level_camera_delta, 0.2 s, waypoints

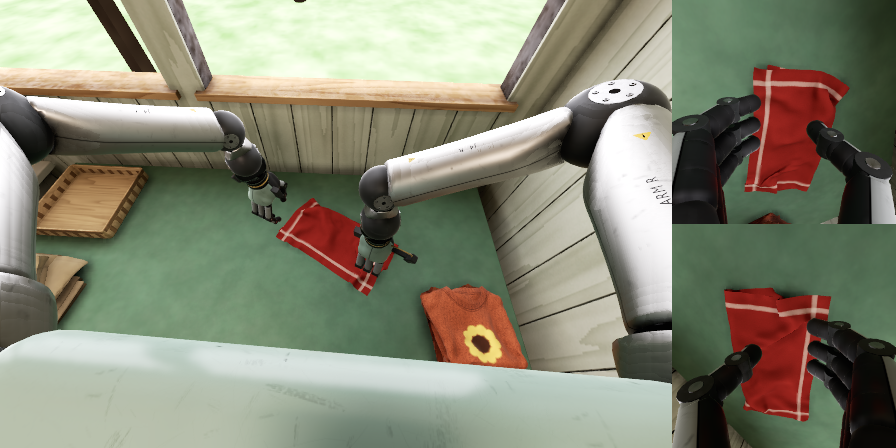R 107 638 307, 10 98 16, -46 19 -87, 44, tips 0 -31 145, 23 30 147, 0 31 147, -23 30 147. L -178 635 467, 11 98 16, 47 -19 86, 45, tips 0 32 145, 23 -30 146, 0 -31 146, -23 -31 146. Base. Head 5 57. Camera 803, 0 84 54, 100 0 0

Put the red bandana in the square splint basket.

R504502544497476500502t500498500i500501500m500500500r500501500 L508503474496476500501t500502500i500499500m500499500r500500500 B500500500 E500499
